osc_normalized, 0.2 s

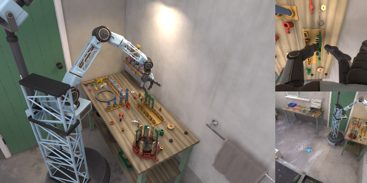R 662 -401 195, 5 -4 -100, 81 -58 6, 21, tips 0 -23 176, 30 125 156, 0 21 178, -30 125 157. Base. Camera -801 -874 1291, 75 29 -59, 39 -92 5

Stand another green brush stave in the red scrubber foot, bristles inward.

[-0.004, -0.001, -0.012, 0.000, 0.000, 0.000, 0.72, 0.000, 0.000, 0.000, 0.000, 0.000, 0.000, 0.000, 0.000, 0.000, 0.000, 0.000, 0.000, 0.000, 0.000, 0.000]
